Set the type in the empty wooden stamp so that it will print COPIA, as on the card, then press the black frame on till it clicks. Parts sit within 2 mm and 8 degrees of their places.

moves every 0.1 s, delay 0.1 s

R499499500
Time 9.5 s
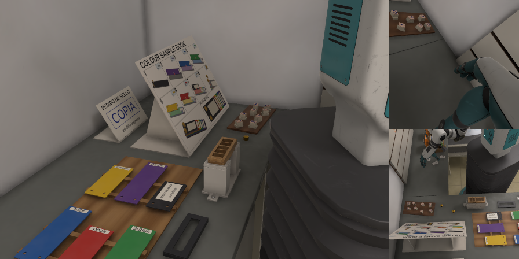C525 R607584491500600500487500599096t515488623i521606624m504606625r487607622l472604602e653584421

B499500502
B498500508
B496500517
B493500526
B491500534
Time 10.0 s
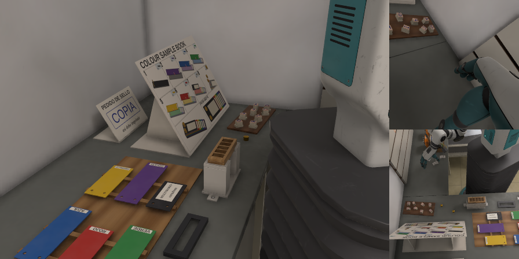C525 R602584491500600500483500599096t515488623i521606624m504606625r487607622l472604602e652584423

B490500542
B488500550
B485500556
B484500562
R499498498 B483500568
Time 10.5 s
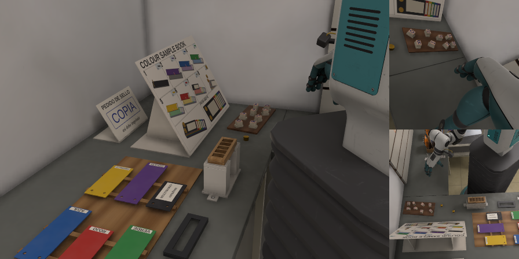C525 R583584487500600500464500593096t515488623i521606624m504606625r487607622l472604602e645584430

B481500573
B480500577
B480500579
B479500581
B479500583
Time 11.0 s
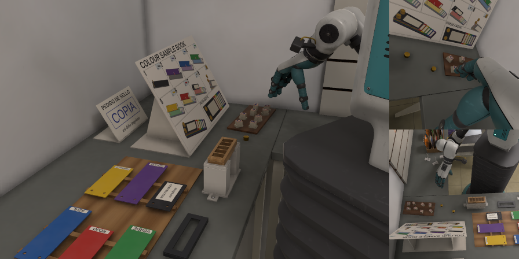C525 R556584474500600500439500579096t515488623i521606624m504606625r487607622l472604602e631584437

B479499583
B479499582
B479500581
B480500578
B481500575
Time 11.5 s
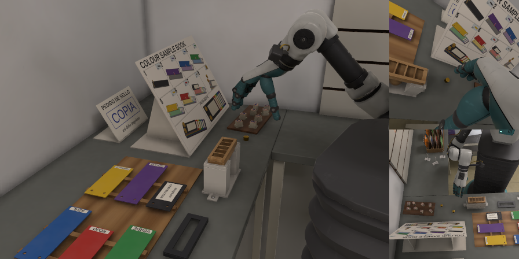C525 R532584453500600500418500557096t515488623i521606624m504606625r487607622l472604602e615584441

B482500570
B483500565
B485500560
B487500554
B488500546
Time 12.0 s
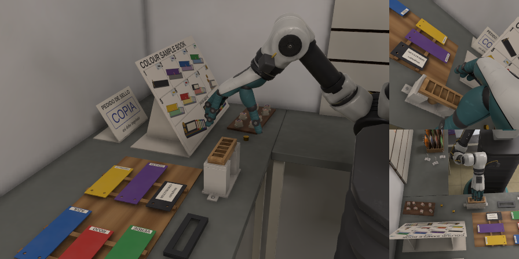C525 R519584433500600500407500536096t515488623i521606624m504606625r487607622l472604602e603584440

B490500538
B493500530
B495500522
R499499499 B496500514
hold
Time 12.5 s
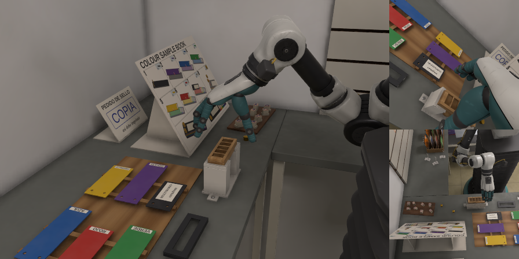C525 R515584423500600500404500526096t515488623i521606624m504606625r487607622l472604602e597584439

hold
hold
hold
Rm500498500
Ri498500500m500481499r500489501l500498501
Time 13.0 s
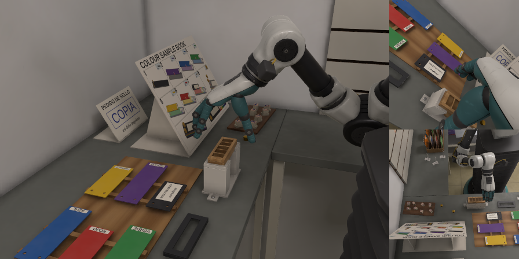C525 R515584423500600500403500526096t515488623i521606624m504606625r487607622l472604602e597584439

Ri496500500m500456485r500458494l502476507
Ri495500500m502445462r502437467l506446496
Rm502458456r503449447l507439468
Ri498500500m502482469r502476456l505461455
Rr501496479l501489465
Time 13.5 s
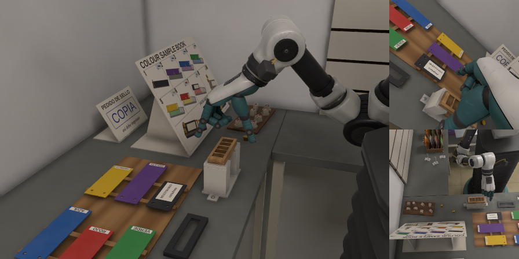C525 R515584423500600500404500526071t515488623i516604624m506544582r490540574l479538577e597584439

Rm500499494l500501483
Rm500500495r500500498
R500499499r500501496l501500497
R500500500
Rr500500498
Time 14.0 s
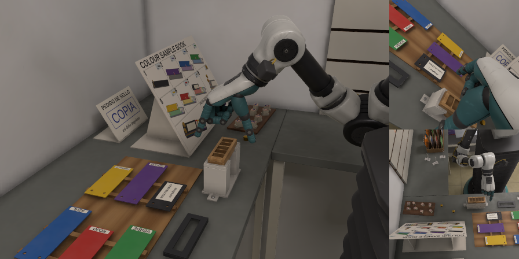C525 R515584423500600500403500526072t515488623i516605624m506544574r490540567l479539560e598583439

Rr500500499
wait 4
R500498498
R500497497
hold
hold
hold
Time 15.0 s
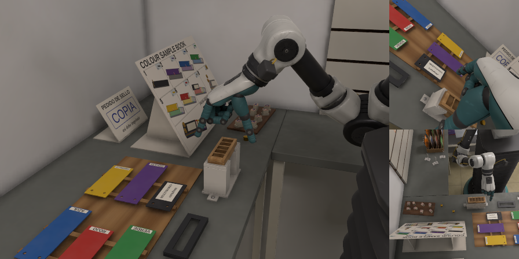C525 R515584423500600500403500526072t515488623i516605624m506544574r490540566l479539560e597584439

R493499500498501504500t500508502i500493502
R486498502494501509500t500512501i500489501
R476496505488502516500t500511501i500488501
R470491507482503522500t500511500i500488500
R468484511477505527500t500511500i500488500
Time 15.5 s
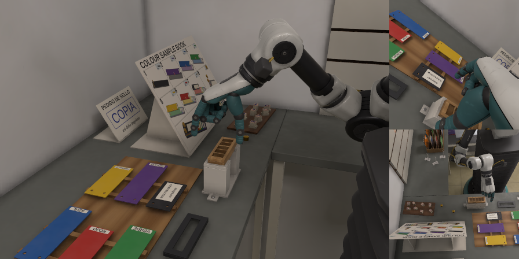C525 R507583424485598489405489529054t515500625i516593625m506544574r490540566l479539560e603580446

R470476514473506529500t500512500i500488500
R475470520471507529500t500511500i500488500
R481466524471508527500t500510500i500488500
R488469523476507522500t500510500i500489500
R493475518483506516500t500509500i500495500
